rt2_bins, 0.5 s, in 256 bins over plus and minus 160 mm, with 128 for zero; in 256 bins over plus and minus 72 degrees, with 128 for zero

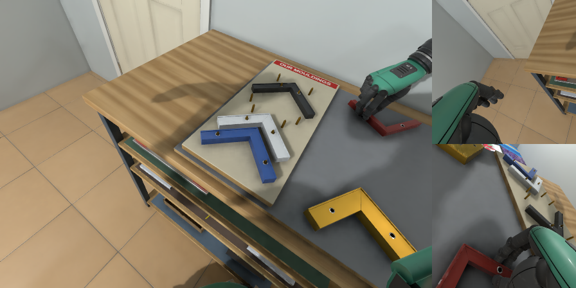R 454 -563 829, -1 0 -100, 3 100 0, 13, tips 14 32 124, 25 59 126, 7 60 125, -10 40 60, -21 40 54. L 425 233 1020, 0 0 -100, -100 0 0, 96, tips 15 12 123, 21 -106 124, 4 -106 125, -12 -107 122, -28 -104 102. Base. Head -17 37. Camera 194 -26 1172, 58 -23 -78, -28 -96 8

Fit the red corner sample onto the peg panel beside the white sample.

0 128 129 154 128 128 125 254 128 128 128 128 128 128 128 128 128 128 129 125 127 129 126 128 128 128 128 128 128 0 128 128 128 128 128 128 128 128 128 128 128 128 128 128 128 128 128 128 128 128
